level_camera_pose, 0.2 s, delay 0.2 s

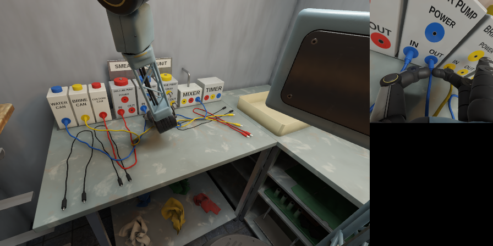R -130 485 828, -27 34 90, 81 -42 40, 2, tips 0 -14 158, 30 115 166, 0 11 160, -30 114 165. Camera 1332, 4 56 83, 100 -7 0
R468621457473534590581458540002t500500500i500500500m500500500r500500500

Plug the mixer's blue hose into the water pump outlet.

R466621460474533591582458539000t500512495i500504497m500482490r500497502
